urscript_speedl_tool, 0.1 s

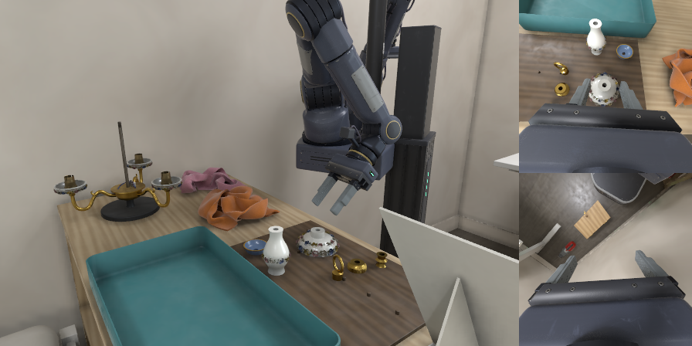R 536 84 1637, 0 100 0, -100 0 4, 110. L 145 320 786, -63 69 -36, -50 -1 86, 54. Base. Camera 430, -1 29 96, 100 2 0

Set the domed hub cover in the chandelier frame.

speedl(in_tool([0.000, 0.000, 0.000, 0.00, 0.00, 0.00]), a=5) # right
rq_move(0) # right
speedl(in_tool([-0.014, -0.003, 0.017, 0.00, 0.00, 0.00]), a=5) # left
rq_move(129) # left
set_base([0.000, 0.000, 0.00])
